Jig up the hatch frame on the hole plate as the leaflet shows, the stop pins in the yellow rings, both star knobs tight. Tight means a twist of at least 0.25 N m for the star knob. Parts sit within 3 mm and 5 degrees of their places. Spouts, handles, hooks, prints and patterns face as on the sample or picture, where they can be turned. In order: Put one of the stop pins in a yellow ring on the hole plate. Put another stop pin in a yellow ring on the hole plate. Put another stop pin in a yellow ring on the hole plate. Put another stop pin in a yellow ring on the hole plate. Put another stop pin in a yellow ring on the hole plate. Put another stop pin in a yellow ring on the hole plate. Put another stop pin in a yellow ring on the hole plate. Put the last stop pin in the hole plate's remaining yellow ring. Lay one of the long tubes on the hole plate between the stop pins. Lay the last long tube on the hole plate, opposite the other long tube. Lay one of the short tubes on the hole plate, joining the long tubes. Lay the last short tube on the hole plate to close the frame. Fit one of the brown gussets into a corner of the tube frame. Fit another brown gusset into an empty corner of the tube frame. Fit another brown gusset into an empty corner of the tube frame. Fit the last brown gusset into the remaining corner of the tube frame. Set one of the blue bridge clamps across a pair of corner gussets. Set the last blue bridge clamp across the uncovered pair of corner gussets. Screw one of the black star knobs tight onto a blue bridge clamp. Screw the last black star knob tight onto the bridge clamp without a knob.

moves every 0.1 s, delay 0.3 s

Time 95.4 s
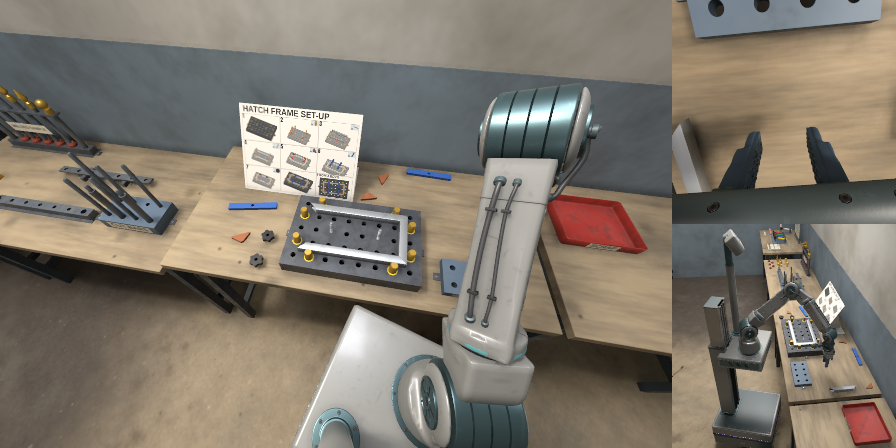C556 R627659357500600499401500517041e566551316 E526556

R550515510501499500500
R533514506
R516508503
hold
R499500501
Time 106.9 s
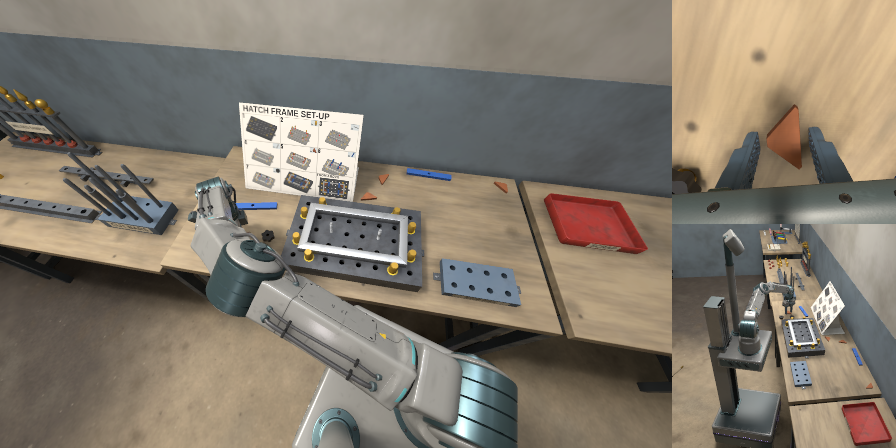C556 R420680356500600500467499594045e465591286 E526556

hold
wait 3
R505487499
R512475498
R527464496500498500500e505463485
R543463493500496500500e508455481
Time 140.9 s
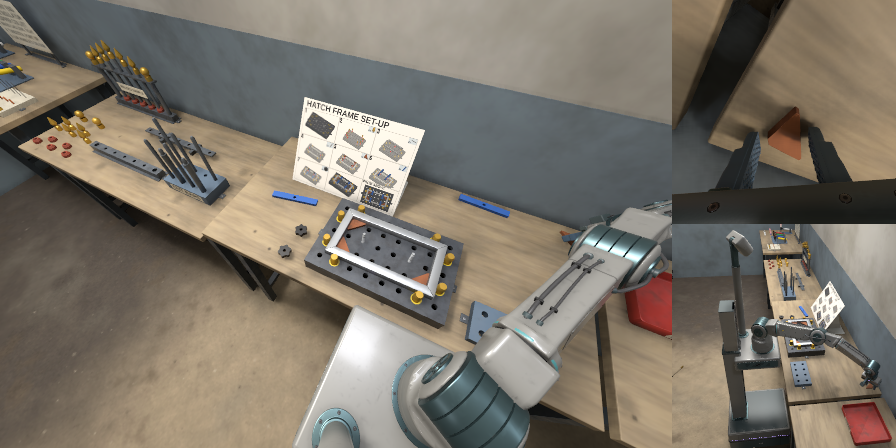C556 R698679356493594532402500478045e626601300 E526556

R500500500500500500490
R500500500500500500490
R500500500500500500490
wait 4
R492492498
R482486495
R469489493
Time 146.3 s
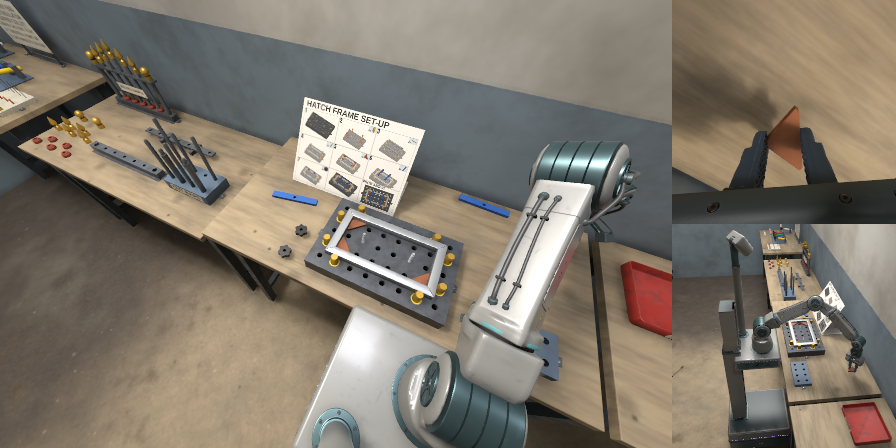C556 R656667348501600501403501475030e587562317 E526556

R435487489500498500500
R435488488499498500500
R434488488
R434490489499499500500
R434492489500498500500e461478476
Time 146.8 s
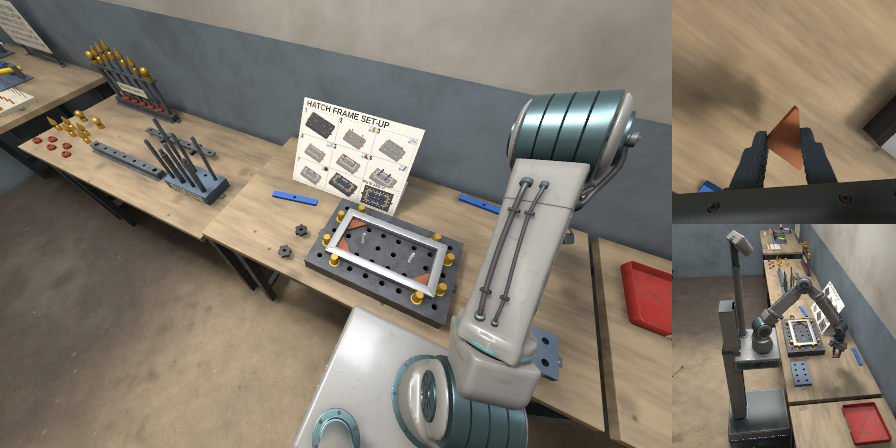C556 R622660342500600500404501472030e564543309 E526556

R435493489500498501500e463481475
R435495489500498501500
R435498489
R439502489499498500500
R454508492
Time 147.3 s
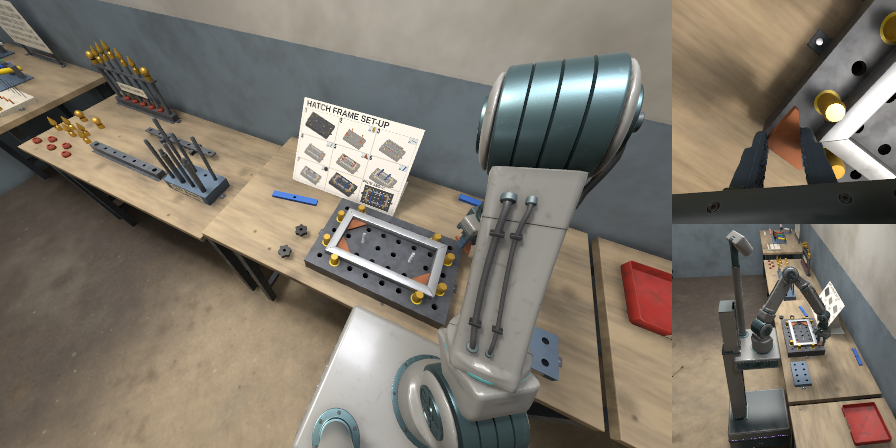C556 R588655336500600500405500470030e544531296 E526556

R471512495500499501500
R486509498
hold
R500500500500500500500
hold
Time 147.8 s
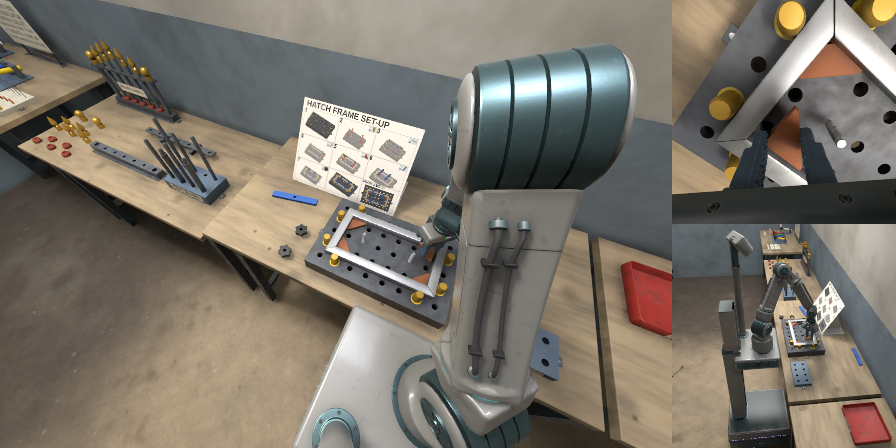C556 R566659333500600500405500468030e536529291 E526556

hold
hold
R501499501
R501500503
R501505502
R500510501
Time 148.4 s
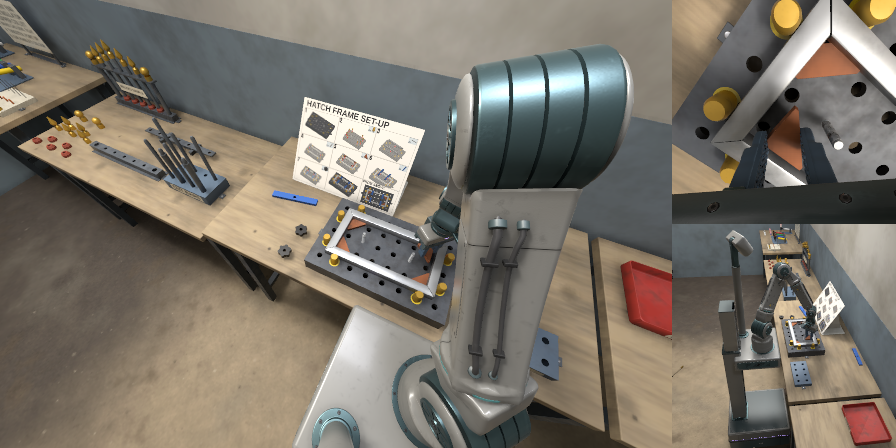C556 R567659333500600500405500468030e536529291 E526556

R500514500
R500515500
R501513500e499508513
R501509500e498506509
R500505500e499503504
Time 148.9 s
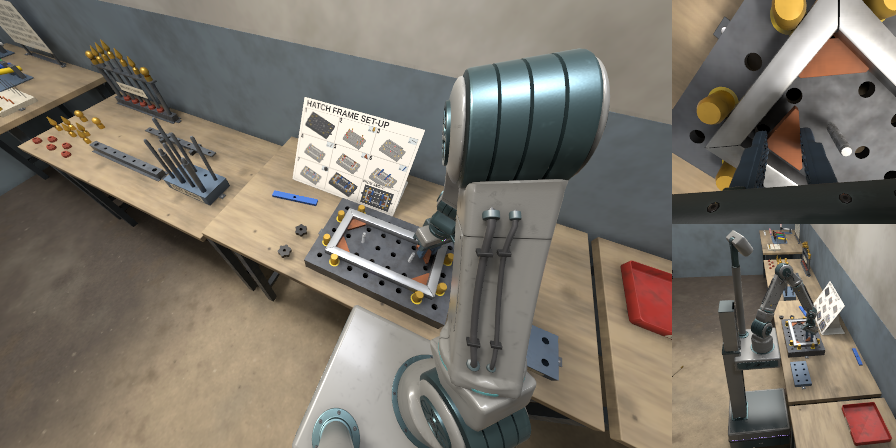C556 R567665334500600500405500468030e537532296 E526556

Re501501501
hold
hold
R500500500500500500510
R500500500500500500505
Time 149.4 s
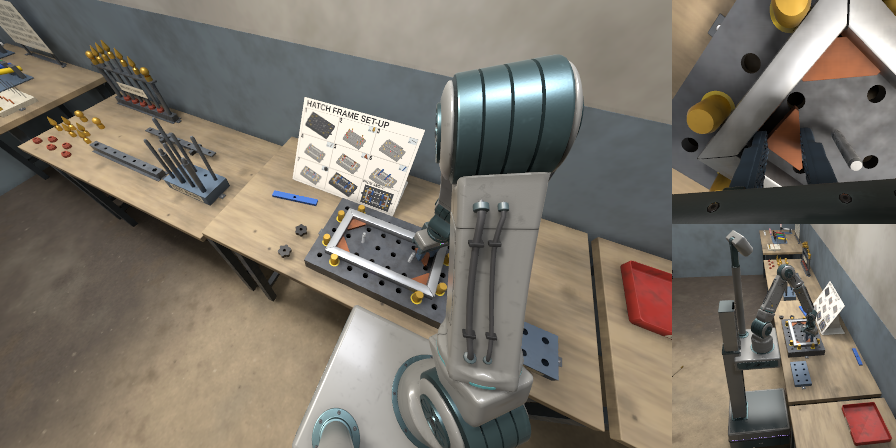C556 R567667334500600500405500468030e537533298 E526556

hold
hold
R500496500
R500489500
R497487499
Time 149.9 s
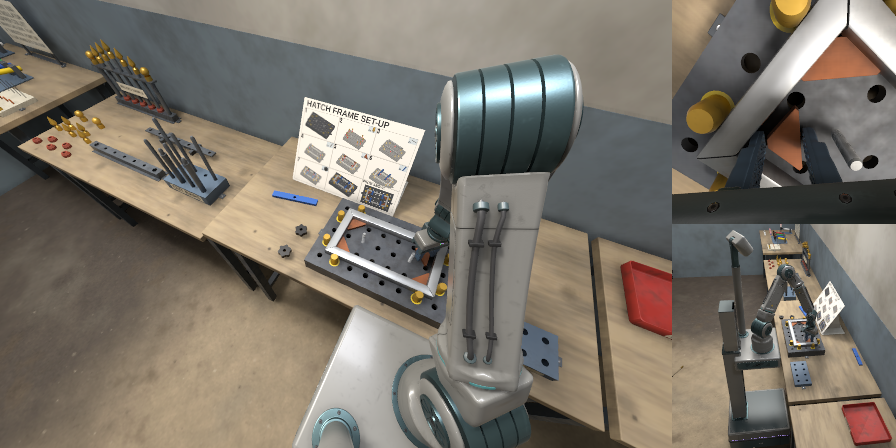C556 R567667334500600500405500468035e537533298 E526556

R492492497
R491498497
R495500498
hold
hold
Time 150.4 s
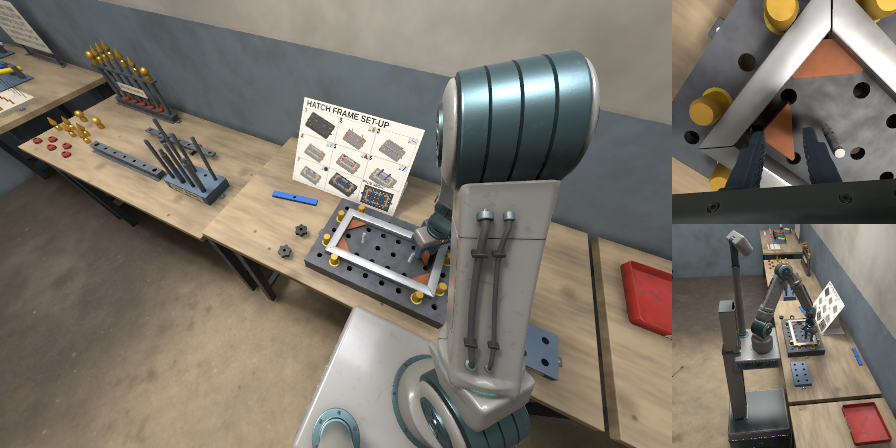C556 R564663333500600500405500468035e535531294 E526556

R500500500500500500466
hold
hold
hold
R496501498
R489503496
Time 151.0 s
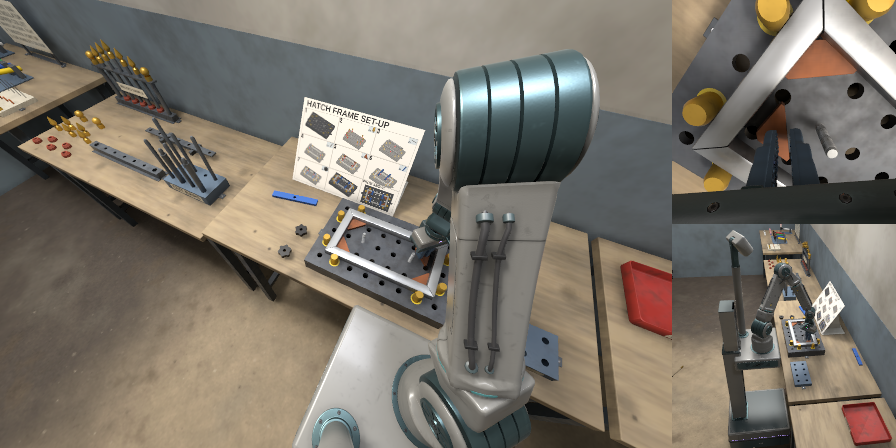C556 R564663333500600500405500468000e534531294 E526556

R488506496
R494510498
R502510500
R509506503
R512501504
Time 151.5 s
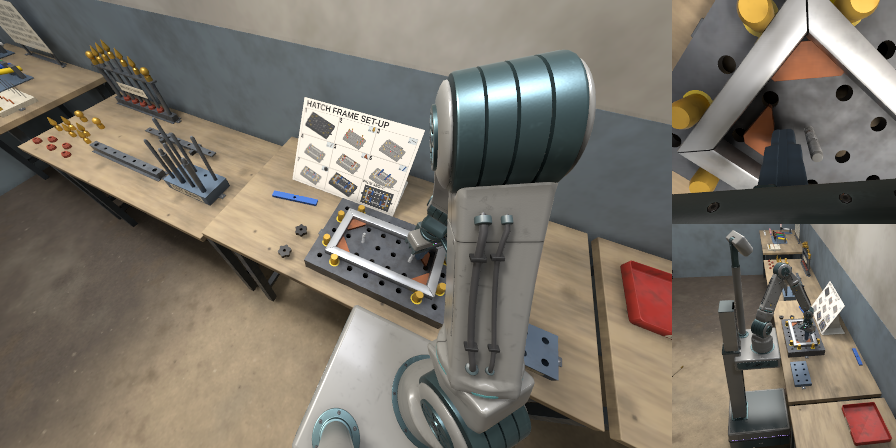C556 R560665332500600500405500468000e534531295 E526556

R512500504
R509500504
R505500502
hold
hold
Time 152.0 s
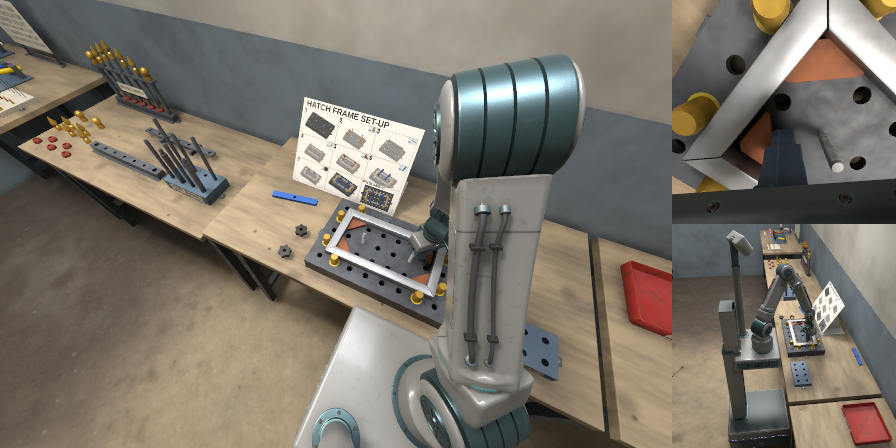C556 R565667333500600500405500468000e536533298 E526556

hold
R498494499
R498487499
R501479502500499500500
R509474507500497500500
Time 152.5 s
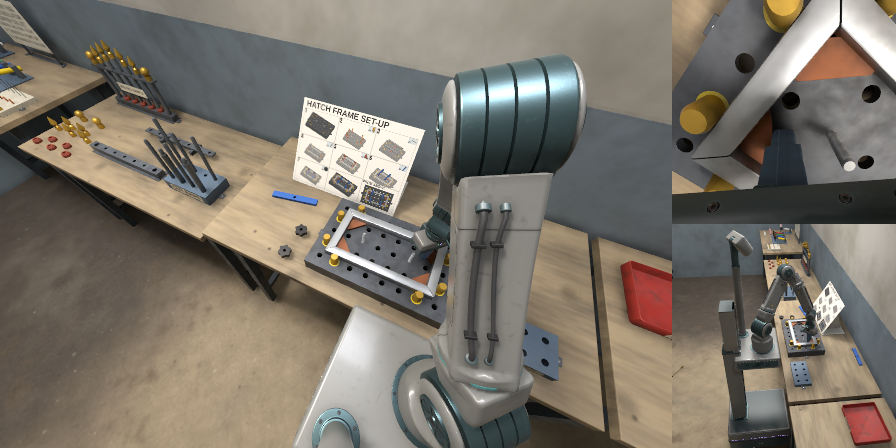C556 R565667333500600500405500468000e536533297 E526556

R525476519501491499500
R540482531501485499500e514505512
R550492539501483499500e520514526
R552499541501484499500e525519531
R553504541501485499500e529523533
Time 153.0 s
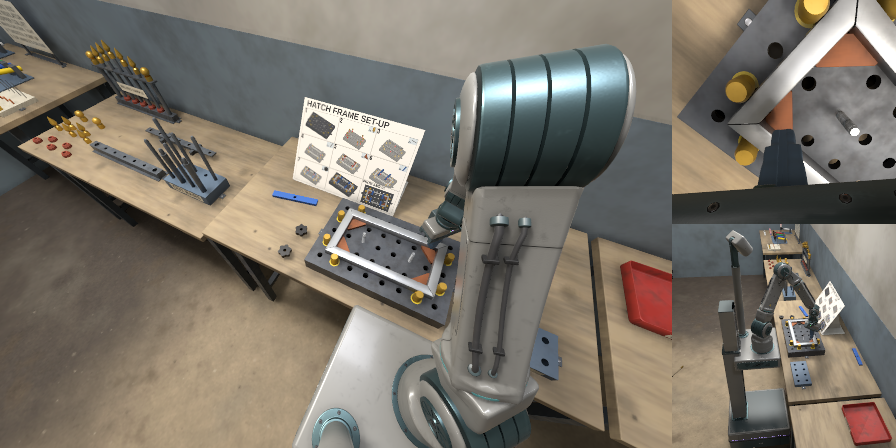C556 R577655343501600501411501454000e539530294 E526556

R553507541501486499540e531526533
R552510541502487499540e533529531
R552512540502487499540e534531529
R552514539502486499540
R551516540501485498535
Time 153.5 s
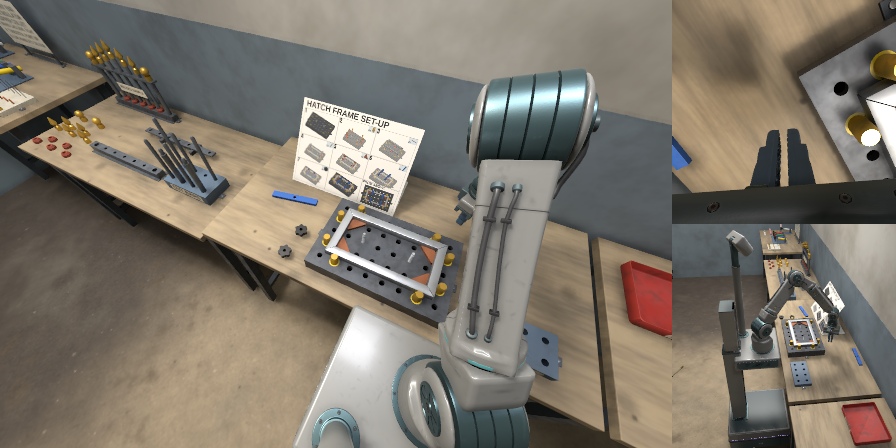C556 R604658364502600503427503432046e554543310 E526556

R549519539501485498500
R545520536502485498500
R534520527502488499500
R522517518502492499500
R509510509501496499500
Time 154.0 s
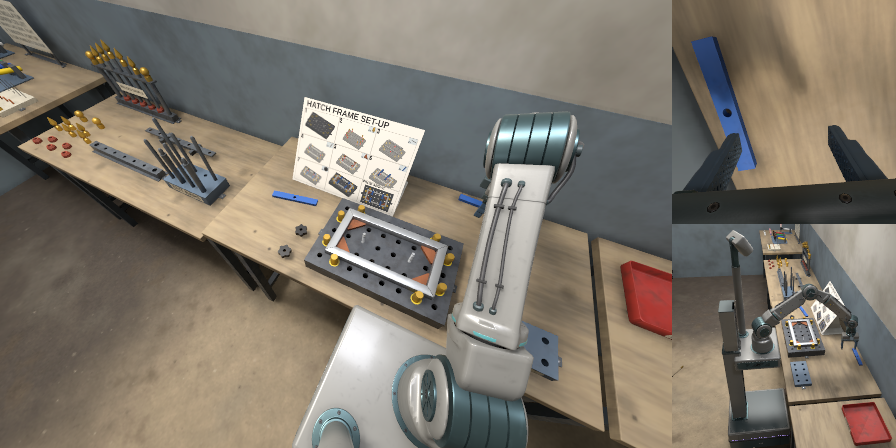C556 R628666381503600504445505416081e574563323 E526556

hold
hold
hold
R500511501e499508504
R500521502e501515507
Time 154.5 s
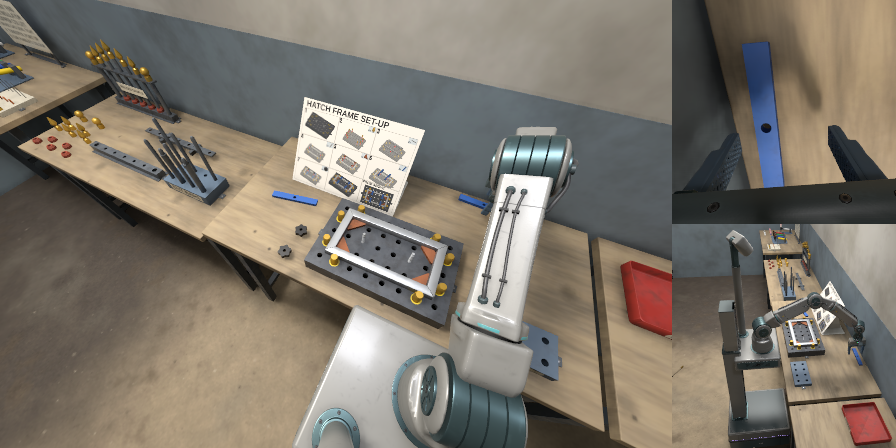C556 R634671386503600506452507413081e579570325 E526556

R500522502e502514506
R500514501e502508503
R500507499e501504502
hold
R500500500
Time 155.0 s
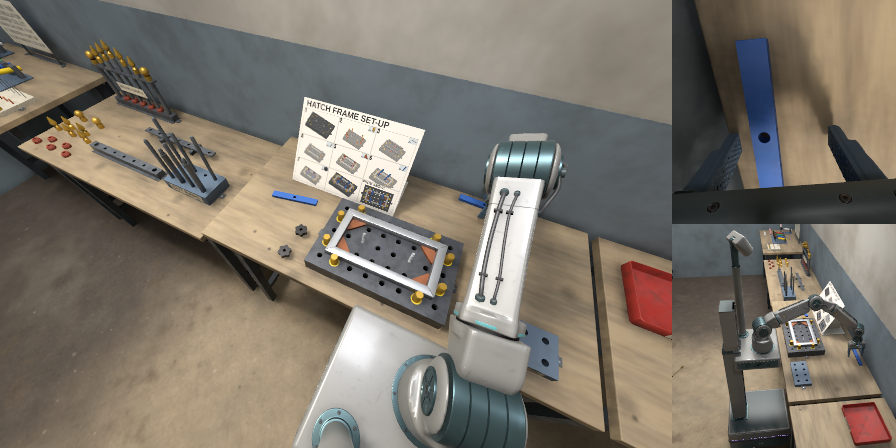C556 R634678387504600506452507413081e580575327 E526556

R500500500500500500460
R500500500500500500460
R500500500500500500460
R499500499500500500460
hold
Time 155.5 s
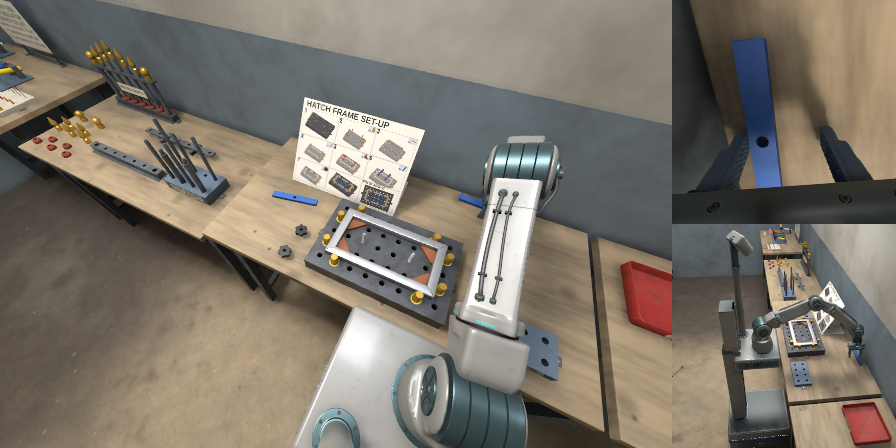C556 R634679387504600506452507413036e580576327 E526556

R500500500
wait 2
R495489497500503500500
R489477492500507501500
R476467483500515501500
R464465473500524502500
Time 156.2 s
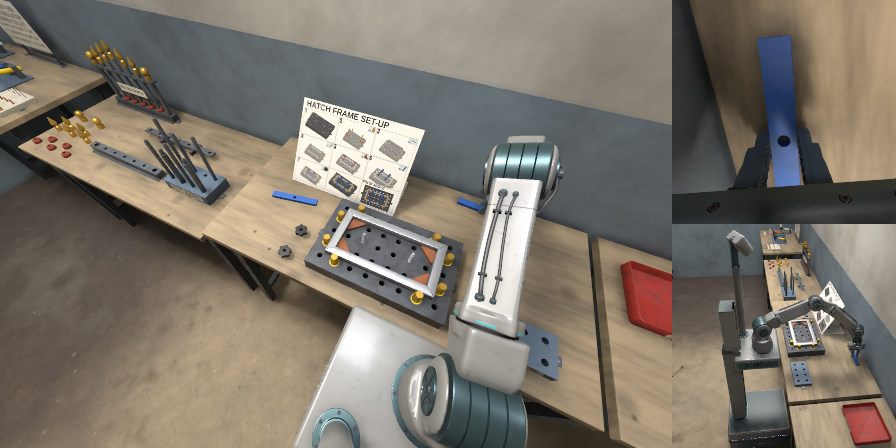C556 R633679386503600506450507413025e579575327 E526556

R455468468500528502500
R451472465499528502500e455459480
R450477463499527502500e454464478
R448480462499526502500
R448482462499525501500
